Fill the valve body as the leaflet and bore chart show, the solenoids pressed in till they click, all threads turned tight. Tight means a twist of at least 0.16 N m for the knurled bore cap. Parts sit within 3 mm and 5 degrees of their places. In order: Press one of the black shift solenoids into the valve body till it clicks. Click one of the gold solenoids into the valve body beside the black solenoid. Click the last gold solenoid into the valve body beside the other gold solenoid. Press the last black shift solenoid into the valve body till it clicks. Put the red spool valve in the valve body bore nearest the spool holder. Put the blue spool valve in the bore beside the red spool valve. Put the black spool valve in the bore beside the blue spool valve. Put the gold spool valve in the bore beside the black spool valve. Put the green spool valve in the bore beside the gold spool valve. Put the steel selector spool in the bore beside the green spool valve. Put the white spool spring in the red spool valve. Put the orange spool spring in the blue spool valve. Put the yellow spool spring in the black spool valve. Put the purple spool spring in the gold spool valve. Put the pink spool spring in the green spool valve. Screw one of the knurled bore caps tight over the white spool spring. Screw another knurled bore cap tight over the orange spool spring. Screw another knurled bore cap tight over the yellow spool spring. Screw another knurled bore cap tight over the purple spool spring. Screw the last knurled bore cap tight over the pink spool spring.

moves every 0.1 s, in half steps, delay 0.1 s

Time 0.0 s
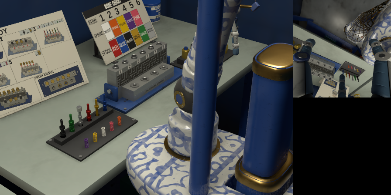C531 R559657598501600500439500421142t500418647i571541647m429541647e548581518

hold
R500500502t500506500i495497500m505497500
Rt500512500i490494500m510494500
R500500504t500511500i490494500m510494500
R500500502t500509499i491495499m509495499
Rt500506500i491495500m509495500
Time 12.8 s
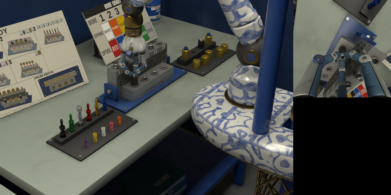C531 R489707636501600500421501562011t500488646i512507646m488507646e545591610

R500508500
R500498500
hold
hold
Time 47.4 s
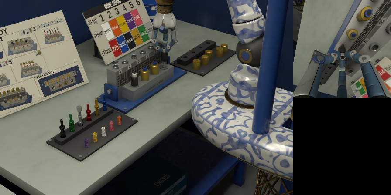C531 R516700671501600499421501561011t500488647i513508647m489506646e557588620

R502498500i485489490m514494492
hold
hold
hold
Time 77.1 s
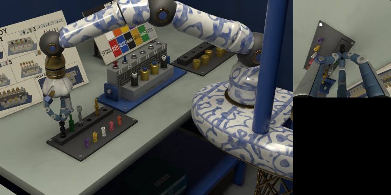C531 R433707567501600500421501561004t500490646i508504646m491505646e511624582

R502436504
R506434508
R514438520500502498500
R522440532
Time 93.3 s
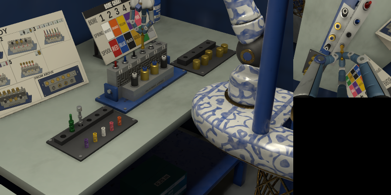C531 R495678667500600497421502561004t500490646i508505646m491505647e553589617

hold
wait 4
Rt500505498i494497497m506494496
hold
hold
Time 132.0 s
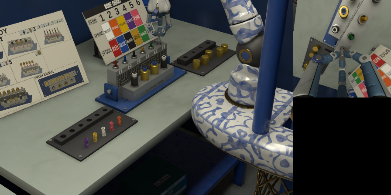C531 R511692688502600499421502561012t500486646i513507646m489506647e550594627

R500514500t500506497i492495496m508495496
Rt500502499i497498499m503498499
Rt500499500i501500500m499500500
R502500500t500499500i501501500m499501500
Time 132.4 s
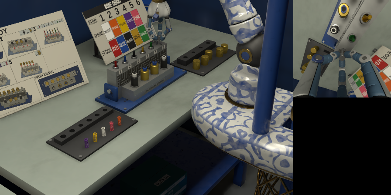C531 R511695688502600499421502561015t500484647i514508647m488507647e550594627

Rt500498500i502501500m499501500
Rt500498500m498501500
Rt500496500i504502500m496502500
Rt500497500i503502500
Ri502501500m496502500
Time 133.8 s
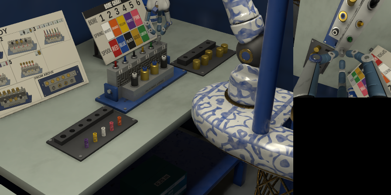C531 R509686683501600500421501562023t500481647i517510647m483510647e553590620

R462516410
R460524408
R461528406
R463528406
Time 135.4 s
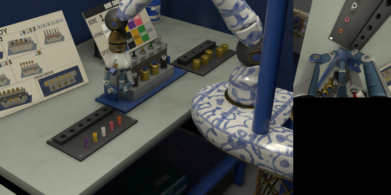C531 R476707602502600500421502562023t500481647i517510647m483510647e539593595

R461526406
R464526410
R470528426
R478530446
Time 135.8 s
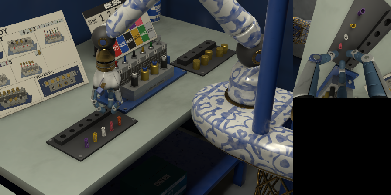C531 R468714579502600500421502562023t500481647i517510647m483510647e529601584

R488526472
R496518490
R500510498
hold
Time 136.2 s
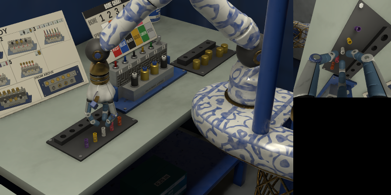C531 R465719573502600499421502562023t500481647i517510647m483510647e526604582

hold
hold
hold
R500508502
R500518504
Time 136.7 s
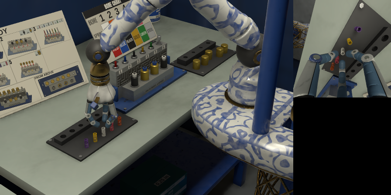C531 R465719573501600499421502562023t500481647i517510647m483510647e526604582

R500524504
R500522502
R500516500
R500512500t500503500i497498500m503498500
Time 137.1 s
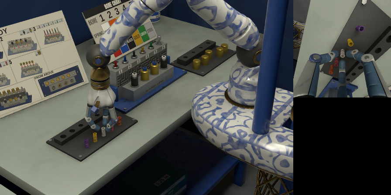C531 R465724574502600499421502562023t500481647i517510647m483510647e524606582

R500506500t500505500i496497500m505497500
R500502500t500505500i495497500m505497500
Rt500505500i495497500m505497499
Rt500505500i495497500m505497499
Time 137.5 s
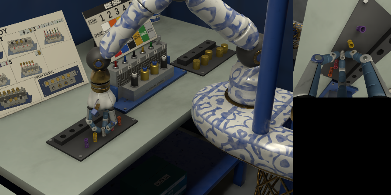C531 R465726574501600499421502562013t500486647i513507647m488507647e524607582

Rt500505500i495497500m505497500
Rt500502499i496498498m503498498
Rt500505497i492496495m508495495
Rt500507496i489494493m510494493
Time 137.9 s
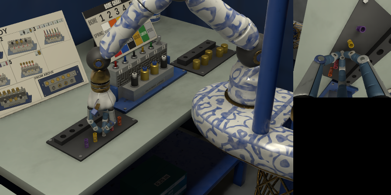C531 R465726574501600499421502562009t500488647i511506648m490506647e524606582

R500498500t500508496i490494494
R500484500i491494495
R500466502m508495495
R502454510
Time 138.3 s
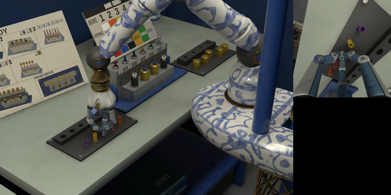C531 R465723574501600499421502562007t500488647i510506647m491506646e525605582

R504450524
R506448548
R508450570
R510452580
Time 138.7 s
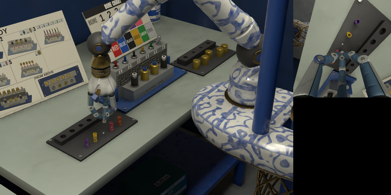C531 R466712582501600499421501561007t500488647i510506647m491506646e531599588

R510454584
R510454584
R508454584
R508452586502500500500
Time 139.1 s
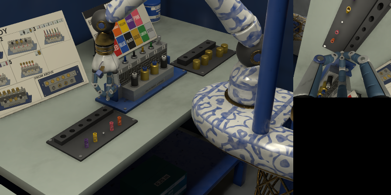C531 R468702600501600499421501561007t500488647i510506647m491506646e537594595

R510452586
R512454586t500508496i492494495m507494496
R510454586
R508456582
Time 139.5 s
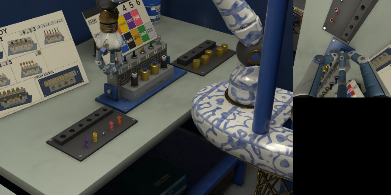C531 R470691619500600499421501561007t500488647i510506647m490506646e541592602

R508460576
R506474562
R504490544
R502506522
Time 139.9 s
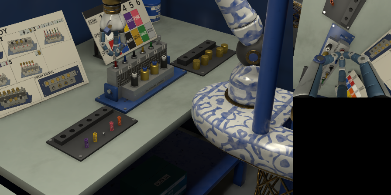C531 R471684635501600499421501561007t500488647i510506647m490506646e542592606

R500512508
R500508500
hold
hold
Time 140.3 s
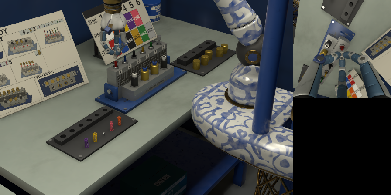C531 R471686637501600500421501561007t500488647i510506647m490506646e541593607

hold
hold
R500500500i493493495
hold
hold
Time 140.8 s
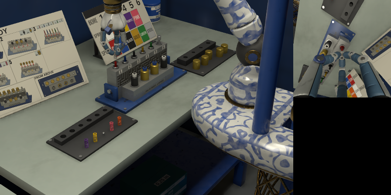C531 R471686637501600500421501561007t500488647i510506647m490506646e541593607

R500502500
R500508498
R500510498
R500510498
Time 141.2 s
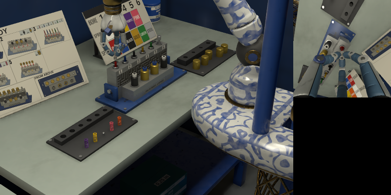C531 R471687636501600500421501561007t500488647i510505646m490506646e541593607

R502510500
R502510500
R500510500
R500510500
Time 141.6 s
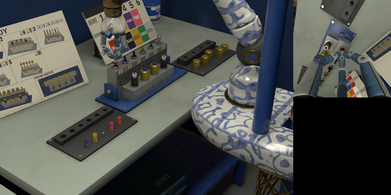C531 R472690636501600500421501561007t500488647i510505646m490506646e540593607

R500510500500500502500
R500510500
R500510500
R500510500
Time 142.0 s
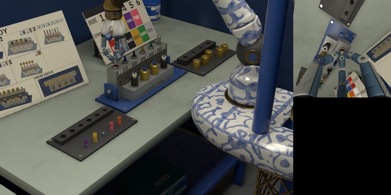C531 R472692636500600500421500561007t500488647i510505646m490506646e539594607

R500510500
R500510500
R500510500
R500510500
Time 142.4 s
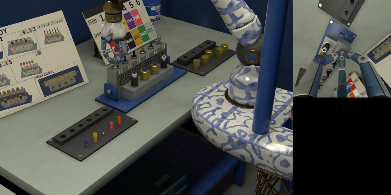C531 R471694636500600500421500561007t500488647i510505646m490506646e539594608

R500508500t500504498i496497498m503497498
Rt500499500i499500500m501500500
Ri501500500m499501500
Rt500499500i502501500m499501500
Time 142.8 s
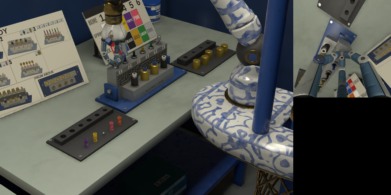C531 R471695636500600500421500561010t500486647i511506647m489507647e538594608

Rt500498500m498501500
Rt500497500i503501500m497501500
Rt500496500i503502500m496502500
hold
hold
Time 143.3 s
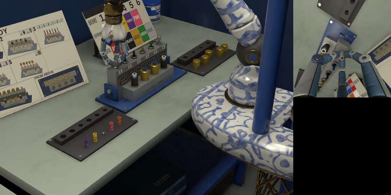C531 R471696636500600500421500561016t500483647i514507647m487508647e538595608

hold
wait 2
R500482500t500499500i502501500m498501500
R502464498
R504460486
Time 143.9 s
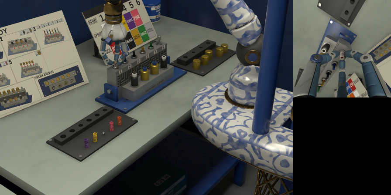C531 R471694636500600500421500561020t500482647i515509647m485509647e539594608

R504472468500500498500
R506498444
R510528426
R512546416
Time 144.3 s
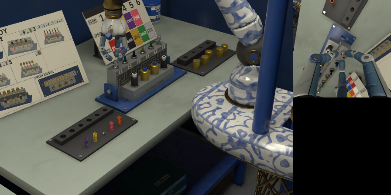C531 R473690627501600500421500561023t500481647i517509647m483510647e542591603

R510554412
R510556410
R510558410
R512558414498500500500
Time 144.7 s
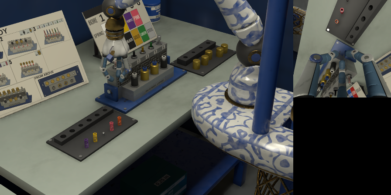C531 R475702607501600500421501561023t500481647i517510647m483510647e540592596

R510558418
R508556434
R504550458
R504538480
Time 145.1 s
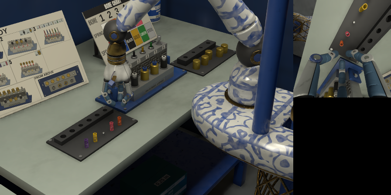C531 R477715591501600500421501561023t500481647i517509647m483510647e535595591

R502522494
R500510500
hold
hold
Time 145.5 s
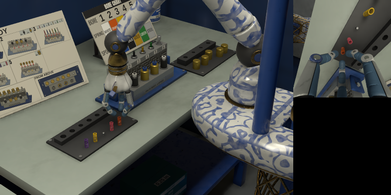C531 R478719590501600499421501561023t500481647i517509647m483510647e533597591

hold
hold
R500508500
R498520500
R498524500
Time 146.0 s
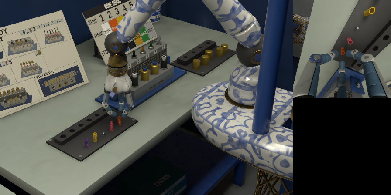C531 R478721590501600499421501561023t500481647i517509647m483510647e532598591

R498522500
R500516500
R500510500t500504500i497499500m503498500
R500506500t500506500i495497500m504497500
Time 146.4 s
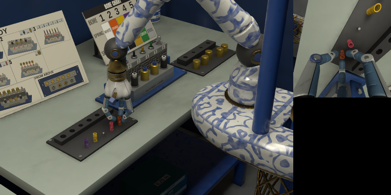C531 R477725590501600499421501561023t500481647i517509647m483510647e530600591

Rt500506500m504497500
Rt500506500i495497500m505497500
Rt500506500i495497500m505498500
Rt500506500i495497500m505498500
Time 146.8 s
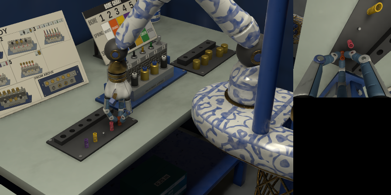C531 R477726590501600499421501561010t500489648i512507648m488507647e529600591

Rt500503498i496498498m504498498
Rt500506496i491495494m508495495
Rt500508494i488494492m511493492
R500498500i489494493m510494493
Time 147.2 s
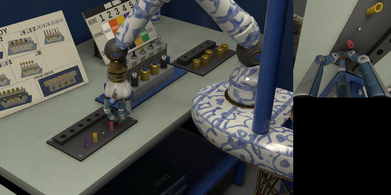C531 R477726590501600499421501561008t500490647i511506647m489506647e529600591

R500482500t500508496m510495494
R502462502i490495495m510495495
R502448514
R502442532
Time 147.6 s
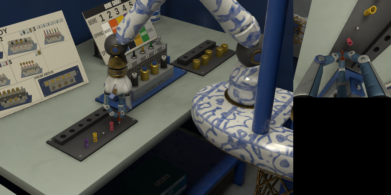C531 R477719591501600499421501561007t500490646i510506647m489506646e534596591

R504442556
R506444576
R504442586
R504442588
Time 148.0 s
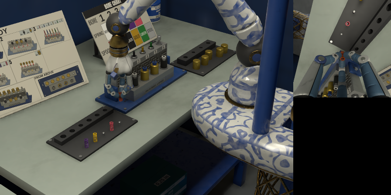C531 R478706606500600499421501561007t500490646i510506647m488506646e541591598

R506444590
R506444590
R504444588
R504446588
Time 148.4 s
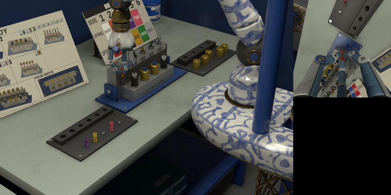C531 R479693626500600499421501561007t500490646i510506647m488506646e546589604

R504448586
R504454580
R504472566
R504496546
